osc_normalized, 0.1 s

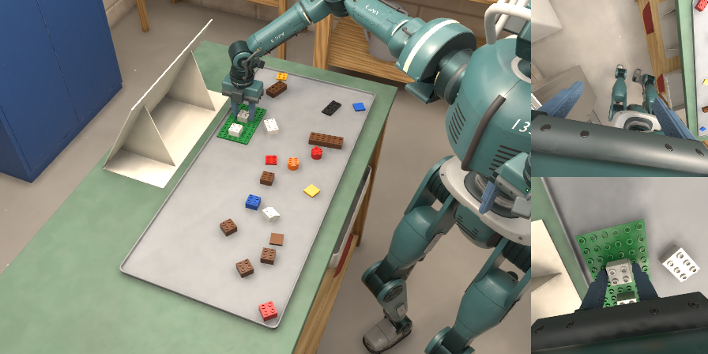R 280 -651 31, 0 0 -100, -57 82 0, 40. L 296 192 404, 0 0 -100, 0 -100 0, 110. Base. Camera 907 391 1089, -38 -56 -74, -83 56 0

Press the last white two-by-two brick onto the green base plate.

[0.000, 0.000, 0.000, 0.000, 0.000, 0.000, 0.17, 0.000, 0.000, 0.000, 0.000, 0.000, 0.000, -1.00, 0.000, 0.000, 0.000]
